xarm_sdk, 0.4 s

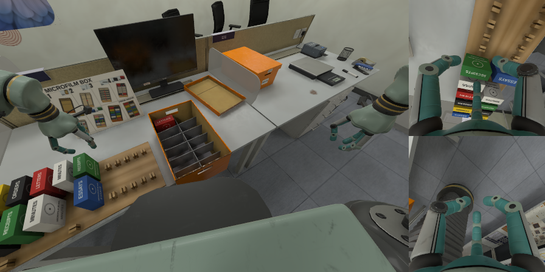R 291 -544 230, -2 1 -100, -86 -50 1, 28, tips 0 -22 147, 19 11 147, -19 11 147. L 475 396 190, 0 0 -100, -39 -92 0, 67, tips 0 41 147, 36 -21 147, -36 -21 147. Base. Head -10 52. Camera 98 -14 626, 60 -11 -79, -17 -98 0
right.set_servo_cartesian([291.1, -544.2, 229.9, 179.4, 1.1, -59.9])
right.set_gripper_position(169)
right.move_thumb(0.0, -22.1, 146.8)
right.move_index(19.2, 10.9, 146.6)
right.move_middle(-19.2, 11.0, 146.6)
left.set_servo_cartesian([475.1, 396.3, 189.9, -180.0, -0.2, -22.9])
left.set_gripper_position(398)
left.move_thumb(0.0, 40.9, 146.7)
left.move_index(35.7, -20.8, 146.9)
left.move_middle(-36.2, -20.5, 147.1)
base.move(0.0, 0.0, 0.0)
head.move(-10.0, 52.0)

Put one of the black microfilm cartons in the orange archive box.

right.set_servo_cartesian([291.0, -543.9, 230.1, 179.4, 1.1, -59.8])
right.move_thumb(0.0, -21.5, 146.8)
right.move_index(19.2, 11.0, 146.5)
right.move_middle(-19.5, 11.2, 146.6)
left.set_servo_cartesian([420.2, 507.9, 185.8, -180.1, 0.3, -4.8])
left.move_thumb(0.0, 40.8, 146.7)
left.move_index(35.7, -20.4, 147.1)
left.move_middle(-36.0, -20.3, 147.0)
